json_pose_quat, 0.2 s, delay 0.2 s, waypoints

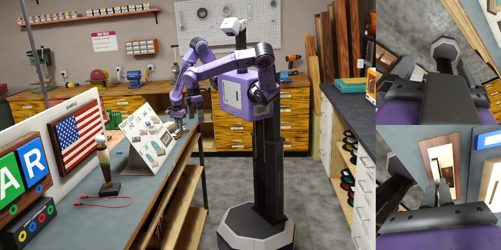R 376 -256 48, 0 0 -100, 60 -80 0, 11. L 453 191 239, 0 0 -100, 0 -100 0, 94. Base. Camera 1063 1565 718, -36 -88 -32, -91 41 -10
{"right": {"position": [0.376, -0.256, 0.048], "rotation": [0.000, -0.948, -0.317, -0.001], "gripper": 0.011}, "left": {"position": [0.453, 0.191, 0.239], "rotation": [0.000, 1.000, 0.000, 0.000], "gripper": 0.094}, "base": [0.000, 0.000, 0.000]}

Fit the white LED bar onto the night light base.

{"right": {"position": [0.378, -0.256, 0.042], "gripper": 0.000}, "base": [0.000, 0.000, -0.001]}
